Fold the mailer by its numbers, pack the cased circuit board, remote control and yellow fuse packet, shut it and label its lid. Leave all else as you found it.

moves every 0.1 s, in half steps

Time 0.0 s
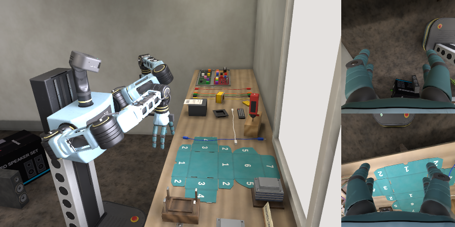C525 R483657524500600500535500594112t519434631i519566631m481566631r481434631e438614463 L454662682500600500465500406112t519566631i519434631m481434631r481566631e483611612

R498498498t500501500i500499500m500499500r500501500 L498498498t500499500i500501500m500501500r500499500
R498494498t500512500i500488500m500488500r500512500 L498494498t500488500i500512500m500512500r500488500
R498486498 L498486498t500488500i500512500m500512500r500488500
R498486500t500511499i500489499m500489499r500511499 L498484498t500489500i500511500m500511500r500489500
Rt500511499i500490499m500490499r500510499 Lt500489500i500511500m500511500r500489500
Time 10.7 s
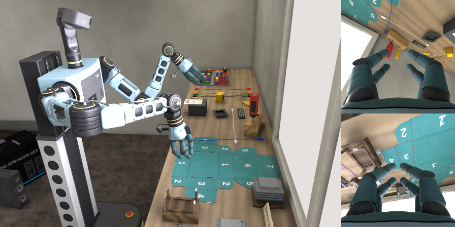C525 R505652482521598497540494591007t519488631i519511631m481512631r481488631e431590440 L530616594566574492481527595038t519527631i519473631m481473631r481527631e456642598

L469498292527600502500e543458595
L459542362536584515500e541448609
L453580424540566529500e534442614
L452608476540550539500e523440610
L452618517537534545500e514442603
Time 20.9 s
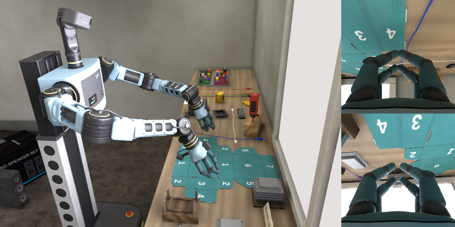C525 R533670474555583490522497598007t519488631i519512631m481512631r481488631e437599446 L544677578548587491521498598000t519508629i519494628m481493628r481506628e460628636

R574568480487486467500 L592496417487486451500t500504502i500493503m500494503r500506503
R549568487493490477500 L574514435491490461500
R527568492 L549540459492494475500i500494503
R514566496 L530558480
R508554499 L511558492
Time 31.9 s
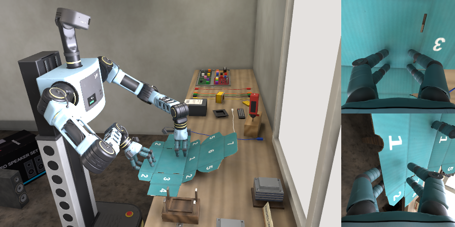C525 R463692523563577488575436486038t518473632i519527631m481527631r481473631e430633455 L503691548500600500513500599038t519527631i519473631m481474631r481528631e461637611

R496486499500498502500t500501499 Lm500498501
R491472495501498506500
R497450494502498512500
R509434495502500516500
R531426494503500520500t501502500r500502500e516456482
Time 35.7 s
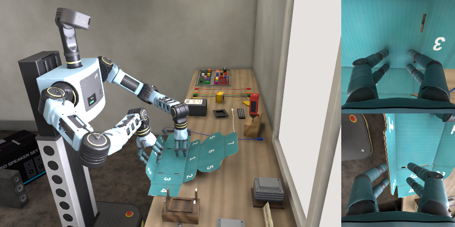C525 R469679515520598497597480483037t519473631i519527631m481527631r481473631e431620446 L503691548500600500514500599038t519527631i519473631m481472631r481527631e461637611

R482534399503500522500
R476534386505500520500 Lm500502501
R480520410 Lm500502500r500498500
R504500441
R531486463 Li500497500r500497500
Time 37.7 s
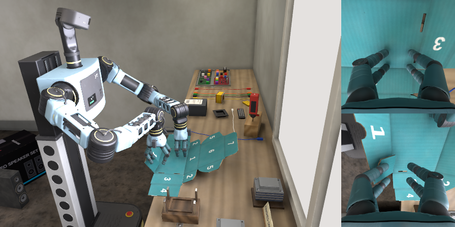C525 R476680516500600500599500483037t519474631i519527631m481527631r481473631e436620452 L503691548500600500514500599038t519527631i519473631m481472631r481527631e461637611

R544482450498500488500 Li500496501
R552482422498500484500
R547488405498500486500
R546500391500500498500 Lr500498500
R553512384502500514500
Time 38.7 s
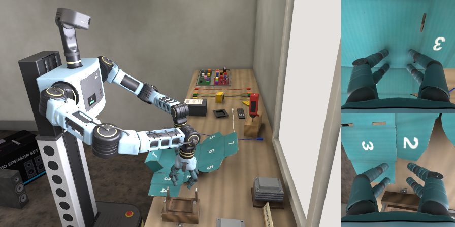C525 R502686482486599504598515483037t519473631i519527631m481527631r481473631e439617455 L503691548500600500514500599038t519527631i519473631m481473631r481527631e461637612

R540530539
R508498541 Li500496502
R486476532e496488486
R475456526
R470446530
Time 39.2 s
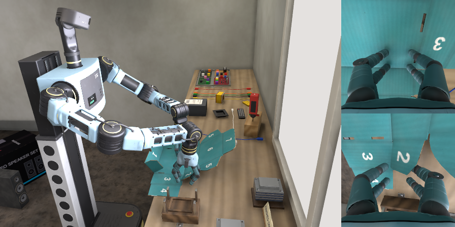C525 R504685489486599502598514483038t519473631i519528632m481527631r481473631e442617459 L503691548500600500514500599038t519527631i519474631m481474631r481527631e461637612

R472444544
R477450556i500499499 Li500495501
R489464566
R502478572 Lm500501500
R516500572
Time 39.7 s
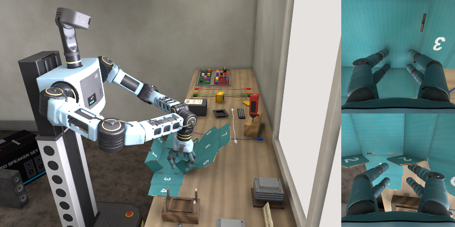C525 R501677501486599502598514483038t519473631i519528631m481527631r481473631e443614459 L503691548500600500514500599038t519527631i519473631m481474631r481527631e461637611

R529516567i500499500
R534532556i500499500 Li500495501m500500501
R532538544
R524534527 Li500495501
R516524514
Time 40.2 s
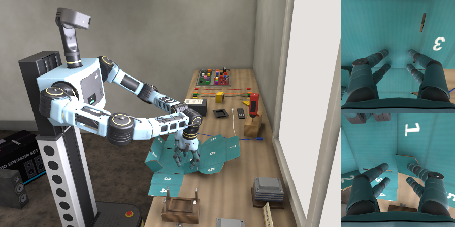C525 R506682510485599503597515483037t519473631i519526631m481527631r481473631e448616472 L503691548500600500514500599038t519527631i519473631m481474631r481527631e461637612

R509514505 Li500495501m500499500
R502502500
R484478484
R467454464i500502501e480480430
R455448440 Lr500499500
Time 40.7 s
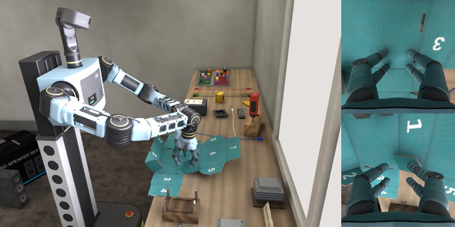C525 R504679508487599502598513483037t519473631i519527631m481527631r481473631e447616469 L503691548500600500514500599038t519526631i519472631m481474631r481526631e461637611

R453454424
R461470425 Lt500504500m500499500
R471474437500496500500
R474458469498474486500 Lr500499500
R472440502498450474500 Lt500504501
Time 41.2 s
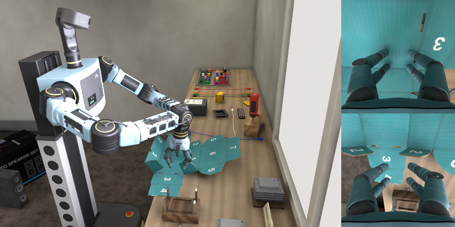C525 R498672496489599502599511487038t519473631i519528632m481527631r481473631e440612453 L503691548500600500514500599039t519527631i519473631m481474631r481527631e461637612

R476448534502428473500
R483470551505416481500e494486489 Lm500498500
R490492560507410489500e507490505 Lm500498501r500500501
R493500564507408493500e514498516 Lt500503501
R493502564507408495500e515500518 Lm500498501
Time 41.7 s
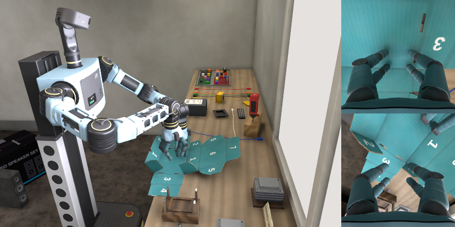C525 R494666506503600504586496550038t519473631i519528632m481527631r481473631e438609450 L503691548500600500514500599039t519527631i519473631m481474631r481527631e461637612

R493502564507408495500
R493502564507408495500 Lm500497501
R494510561507412495500 L496512503498494502500
R500548544506438497500 L482464502488474504500
R508588529502466498500 L468410502481454507500t500503502e496498543
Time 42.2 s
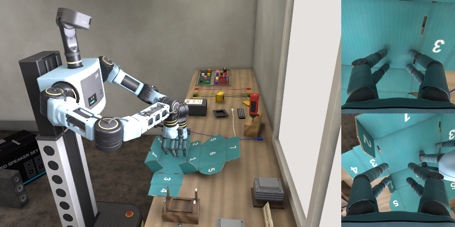C525 R493670518501599510544490589038t519473631i519528632m481527631r481473631e442611455 L502689548499600497507503600044t519530632i519470632m481472632r481527631e461637612

R513612524490488501500 L466362505480456505500t500500501i500501500m500499500
R516614528480496501500 L473352508t500497499i500503499m500501499e520466528
R514598526480500501500 L483394508i500504499e522468511
R510578517 L493442505e514478502
R503548508 Lm500501500e508490499
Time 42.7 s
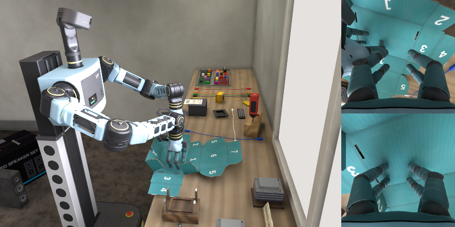C525 R496691523499600500541500591038t519473631i519527631m481527631r481473631e445619467 L498667549499599490491510599039t519527631i519472631m481472631r481527632e463633619

R500524500
hold
hold
Rt500499501m500501500r500500501
hold
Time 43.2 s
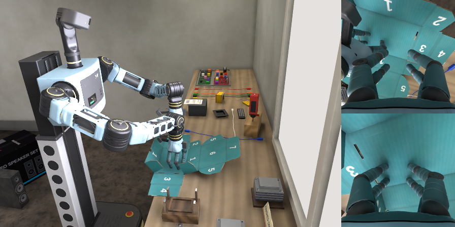C525 R496691523500600500541500591037t519473631i519527631m481526631r481473631e446620468 L498666549498599490491510599038t519527631i519473631m481473631r481527632e463633619

Rm500502501
hold
L502502500
hold
L502502500
Rt500499501m500503501
hold
Rt500498501
hold
L491502511500480500500e498494518
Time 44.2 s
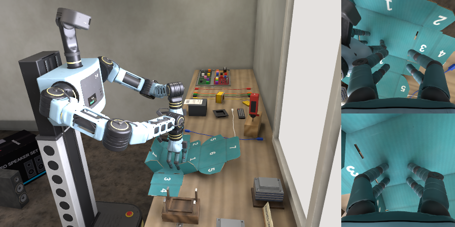C525 R497691523500600500541500591037t519473631i519527631m481526631r481473631e446620468 L498666549498599490491510599038t519527631i519473631m481473631r481527632e463633619

Rm500504501 L476506532502448500500e488502544
L461510552502418500500e476508564
Rr500501501 L452512563502402498500e472508575
L451512567502396498500e466510573
L451512567502394500500e465506569
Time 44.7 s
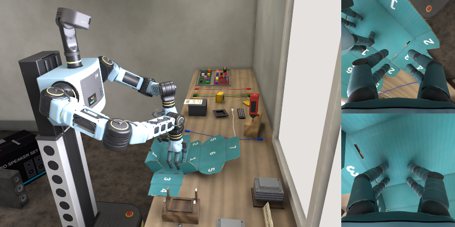C525 R496691523500600500541500591037t519473631i519527631m481526631r481473631e446619468 L491668559505600492442510581038t519527631i519473631m481473631r481527632e459634631

R498516498 L450512565500392500500e465500565
Rt500497500 L450512565502392500500e464502559
Rm500505500 L445522570502408500500
Ri500502500 L440540579502434500500
Rr500501500 L447558570502462500500
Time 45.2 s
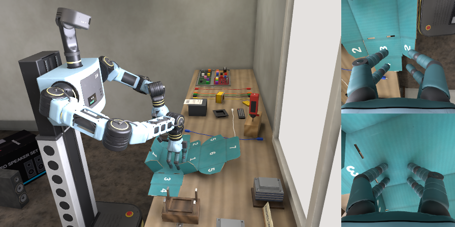C525 R496691523500600500541500591039t519472631i519527631m481529631r481473631e446619468 L480672574510599497404511524038t519527631i519473631m481473631r481527632e449635645

L466572545500482500500
Ri500502501m500502501 L490572517
Rt500502500i500497500m500497500r500505499 L510564501500498502500
Rt500507499i500491498m500490498r500511498 L528538496
Rt500511497i500484496m500484496r500517495 L546502500
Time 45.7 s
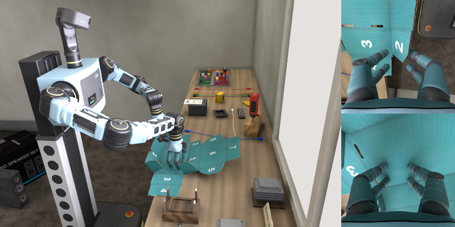C525 R497691523500600500541500591037t519472631i519525630m481528631r481476630e446619468 L477686579510599498402510516038t519527631i519473631m481473631r481527632e443636650

Rm500484496r500514496 L562474498
Rt500508499i500494499m500491499r500505499 L575464488
Rt500503501i500503501m500500501r500496502 L575468470
Rt500500501i500507502m500505502r500492502 L566472451
Rt500498502i500508502m500507502r500492502 L541478434
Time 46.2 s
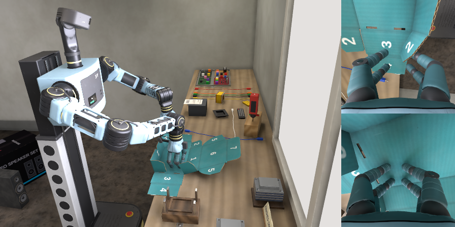C525 R497691522499600499541501591022t518478629i519516628m481515628r481484629e446620468 L492680575509600499402510516040t518529631i519473631m481473631r481527632e450636642

Ri500507502m500508502r500493502 L516482423500500502500t500498500
Rt500498502i500507502r500494502 L487490423501500506500
Rm500507502r500494502 L468496428501500510500t500498500
Rt500497501i500506501 L453504440502500514500
Ri500505501 L447512453502500514500
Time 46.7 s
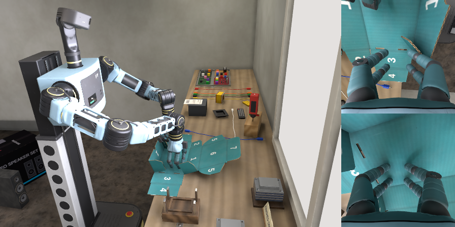C525 R497691523500600500541501591028t518477630i519521630m481520630r481480630e446619468 L490678560504600499401504516038t518526631i519473631m481473631r481527632e456638628

Rm500505501r500494501 L453514468501500510500
Ri500504501 L465514483t501500500
L479508491
Lt501501500
L513496508500500498500
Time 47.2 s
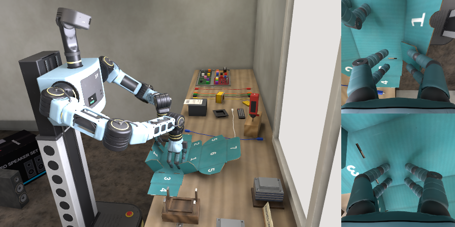C525 R497691523500600500541500591029t518477630i519522630m481521630r481479630e446620468 L483680556500600500401500517037t519526631i519473631m481473631r481527632e455641625

L544486524499500492500t500502500
Rm500504501 L567480545498500486500
Ri500504501 L574484567498500484500e503470554
L578494582499500492500t499501500
L585504593501500508500t499500500
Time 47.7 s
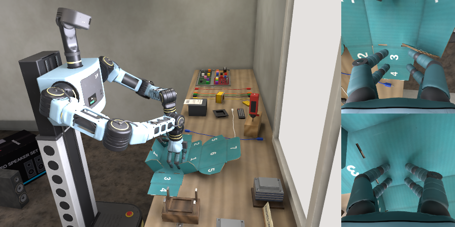C525 R497691523500600500541500591029t518477630i519522630m481522630r481479630e446620468 L495678566507600499402507517039t519527631i519473631m481473631r481527632e456636633

L597514588506500527500
L611522576508500545500
L616538551508500545500
L614558519504500532500
L589562488
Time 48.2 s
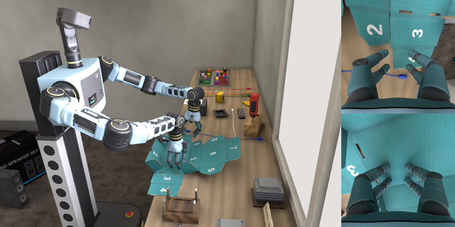C525 R497691523500600500541500591029t518476630i519522630m481522630r481478630e446620468 L517684580481598502403481516039t518527631i519473631m481473631r481527632e465629622

L547544461502500502500
L510514454
L487490465
L475474479501500494500
L466458485499500490500
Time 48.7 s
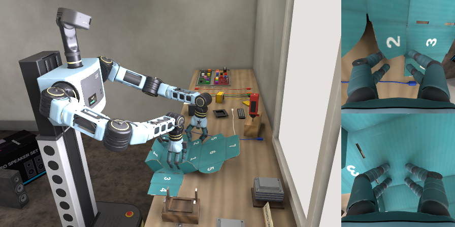C525 R497691523500600500541500591029t518477630i519522630m481522630r481478630e446620468 L522688574481598503403480516039t518527631i519472631m481473631r481527632e467627612

L459448477498500488500
L457446464
L463454449
L471468435i500502500
L482486428
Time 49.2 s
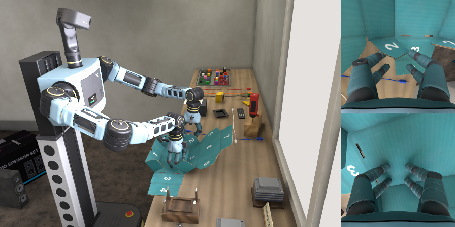C525 R497691523500600500541500591029t518476630i519522630m481522630r481478630e446620468 L514678566486599503402486516039t518527631i519472631m481473631r481527632e466629616

L496508426
L507526432
L512538442
L510538458
L509530475
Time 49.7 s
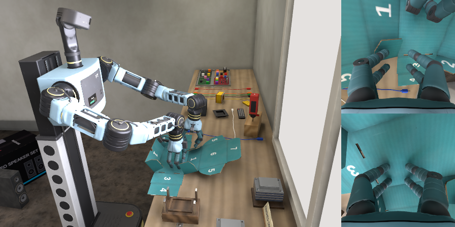C525 R497691523500600500541500591029t518477630i519522630m481522630r481478630e446620468 L515682554485599503402485516037t518527631i519474631m481473631r481527632e467628603

L504518487
Li500499500
L497492506i500498500
L488466530e504500544
L483448555i500498500
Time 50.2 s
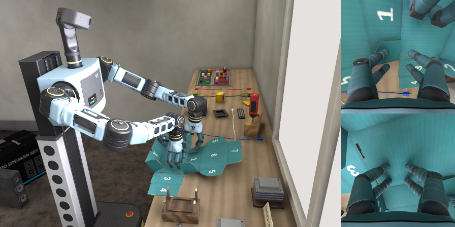C525 R497691523500600500541500591029t518477630i519522630m481522630r481478630e446620468 L515683553486599503402486516038t518527631i519474631m481473631r481527632e467628603

L483446579
L488458586
L495472581
L498482561
L501492536
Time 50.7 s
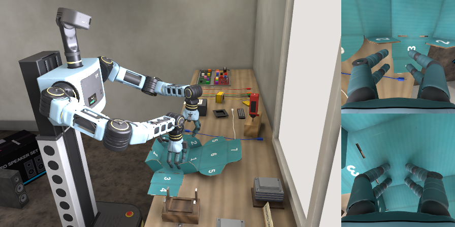C525 R497691523500600500541500591029t518477630i519522630m481522630r481478630e446620468 L513675568486599502402486516039t518527631i519473631m481473631r481527632e466628619

hold
L501498504
hold
hold
L495496519498514484500
